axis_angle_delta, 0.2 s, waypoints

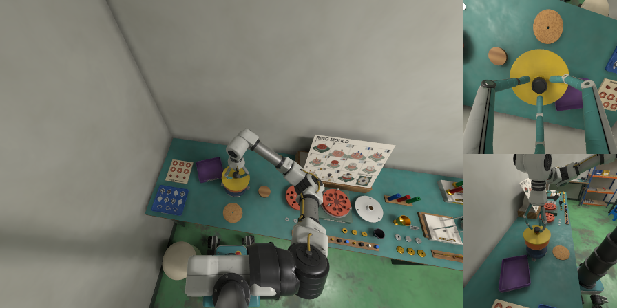R 477 -31 201, 0 0 -100, 42 91 0, 49, tips 0 -31 200, 27 15 199, -27 16 200. Base. Camera 43 -7 1225, 48 0 -88, -1 -100 0

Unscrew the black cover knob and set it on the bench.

position: 0.1 -0.1 -0.3; rotation: -0.42 -0.03 0.91 0.1; gripper: 5.0; thumb: 0.0 0.0 0.0; index: 0.0 0.0 0.0; middle: 0.0 0.0 0.0
base: 0.0 0.0 0.0
